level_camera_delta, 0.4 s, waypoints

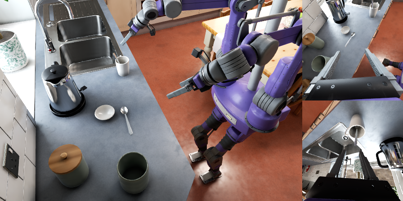R -146 617 1023, -59 79 19, -31 0 -95, 42. L 92 546 565, -58 74 33, 59 11 80, 80. Camera 839, 0 73 68, 100 1 0

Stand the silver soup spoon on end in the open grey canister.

R501489502502500504500 L436568507492520492464
